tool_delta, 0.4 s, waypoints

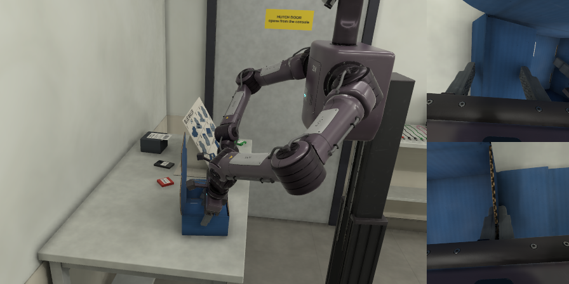R -17 722 1237, -44 90 -1, -1 0 100, 2. L -7 664 1022, -26 89 38, -1 -40 92, 67. Base. Camera 742, 1 37 93, 100 -3 0

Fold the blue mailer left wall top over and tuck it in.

R495500507500501500498 L498497508515500504495 B500500500
